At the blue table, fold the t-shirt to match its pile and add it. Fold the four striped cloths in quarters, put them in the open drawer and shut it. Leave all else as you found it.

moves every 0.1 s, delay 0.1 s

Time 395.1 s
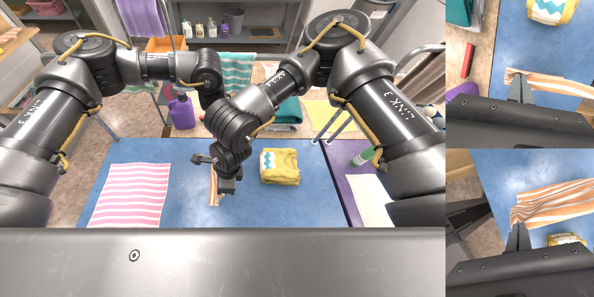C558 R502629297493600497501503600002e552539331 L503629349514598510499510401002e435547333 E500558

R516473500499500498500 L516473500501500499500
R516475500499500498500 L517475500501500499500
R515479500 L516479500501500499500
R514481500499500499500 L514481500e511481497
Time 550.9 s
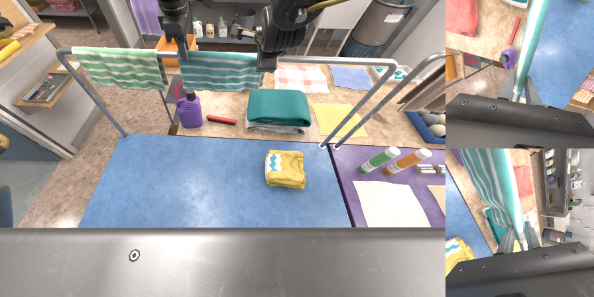C558 R531570380504568573504427568023e579493317 L472571383501599516494516401022e437496320 E500558

L500498499
R500498499
R500498498 L500497499
R500498498 L500496499
R500497498500500500506 L500495499
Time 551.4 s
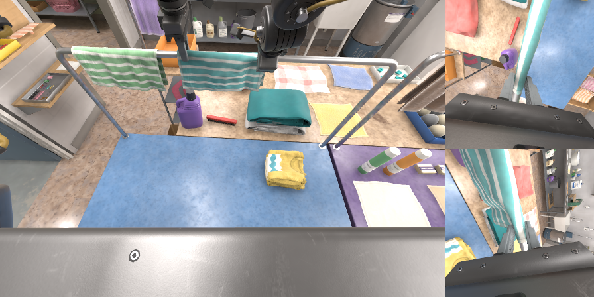C558 R531570380504568573504427568022e579492316 L472570383501599515493515401022e437496319 E500558

R500497497 L500495499
R500497497 L500495499
R500496497 L500495499
R500496496 L500494499
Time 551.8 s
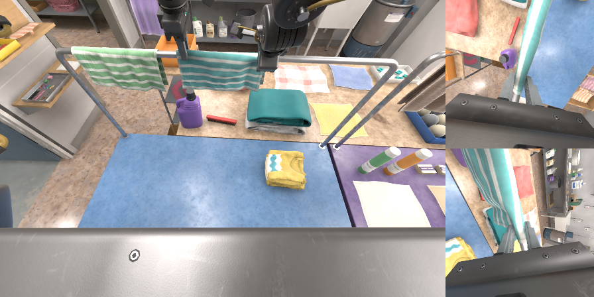C558 R531569379504569573505427568022e580492315 L472570383501599515494515401022e437496319 E500558

R500496496 L500494499
R500496496 L500494499
R500496496 L500495499
R500496497 L500496499500500500506
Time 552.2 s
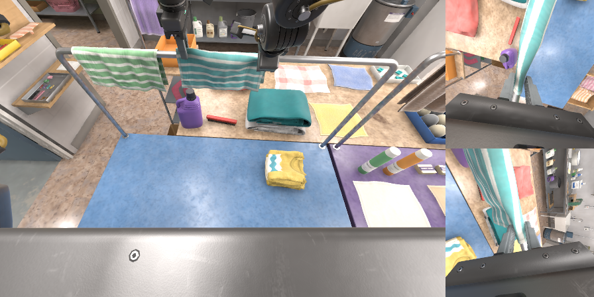C558 R531569379504569573505427568022e580492315 L472568382501599515494515401022e437495319 E500558

R500498498501500499506 L500499500500500500506
R500500500500500500506 L500500501
R500500500 L500499500500500500506
R500499500500500500506
